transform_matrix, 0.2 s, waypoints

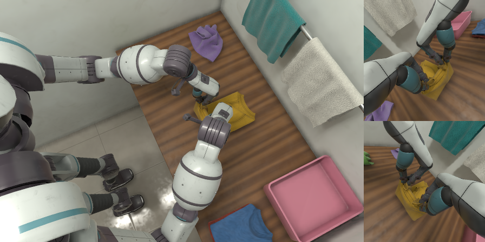R 585 -45 180, -8 4 -100, 88 47 -5, 0, tips 22 45 154, 32 62 155, 6 64 155. L 588 60 178, -8 -3 -100, -88 48 6, 0, tips 21 -47 154, 30 -64 155, 6 -62 154. Base. Camera 328 -289 1148, 14 30 -94, 90 -43 0
right matrix: -0.471 0.879 -0.079 0.585 0.879 0.475 0.039 -0.045 0.072 -0.051 -0.996 0.180; gripper: 0.000; thumb: 0.022 0.045 0.154; index: 0.032 0.062 0.155; middle: 0.006 0.064 0.155
left matrix: -0.473 -0.877 -0.082 0.588 -0.878 0.477 -0.034 0.060 0.068 0.056 -0.996 0.178; gripper: 0.000; thumb: 0.021 -0.047 0.154; index: 0.030 -0.064 0.155; middle: 0.006 -0.062 0.154
base: 0.000 0.000 0.000

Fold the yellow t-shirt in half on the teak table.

right matrix: -0.470 0.879 -0.077 0.585 0.880 0.474 0.039 -0.046 0.071 -0.049 -0.996 0.180; thumb: 0.026 0.080 0.139; index: 0.028 0.041 0.145; middle: 0.007 0.054 0.149
left matrix: -0.473 -0.877 -0.080 0.588 -0.879 0.477 -0.034 0.060 0.068 0.054 -0.996 0.178; thumb: 0.026 -0.081 0.139; index: 0.028 -0.040 0.144; middle: 0.007 -0.054 0.150
